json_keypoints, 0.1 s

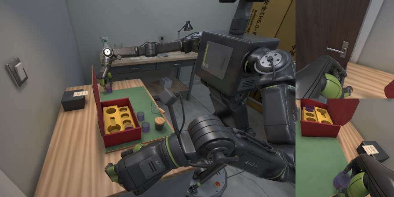R 600 -335 49, -16 14 -98, 68 73 0, 20, tips 15 23 124, 15 71 125, 6 43 71, -10 40 63, -21 39 57. L 621 310 184, 35 -66 -67, -88 -47 0, 14, tips 15 -26 124, 15 -67 125, 6 -44 75, -10 -40 66, -21 -39 59. Base. Camera 622 529 502, -27 -79 -54, -95 32 2
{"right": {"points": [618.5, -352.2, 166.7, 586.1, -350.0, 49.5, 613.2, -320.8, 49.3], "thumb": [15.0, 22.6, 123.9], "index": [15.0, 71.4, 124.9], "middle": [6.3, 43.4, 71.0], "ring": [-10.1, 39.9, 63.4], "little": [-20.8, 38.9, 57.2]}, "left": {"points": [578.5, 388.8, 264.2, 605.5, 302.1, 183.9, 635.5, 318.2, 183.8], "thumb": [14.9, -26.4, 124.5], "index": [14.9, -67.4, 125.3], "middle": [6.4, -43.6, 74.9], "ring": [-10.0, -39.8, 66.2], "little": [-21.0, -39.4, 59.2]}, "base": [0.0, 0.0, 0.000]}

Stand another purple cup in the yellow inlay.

{"right": {"points": [618.4, -347.7, 188.7, 591.1, -340.1, 71.4, 608.3, -321.6, 71.4], "thumb": [16.1, 39.5, 119.9], "index": [17.0, 54.5, 120.9], "middle": [6.3, 43.4, 67.9], "ring": [-10.2, 40.0, 61.3], "little": [-20.1, 39.3, 55.1]}, "left": {"points": [578.3, 388.8, 264.2, 605.1, 302.0, 184.0, 635.5, 318.3, 183.9], "thumb": [15.3, -26.6, 125.1], "index": [14.7, -67.7, 125.3], "middle": [6.3, -43.5, 74.9], "ring": [-10.1, -39.9, 65.9], "little": [-20.7, -39.4, 59.3]}}
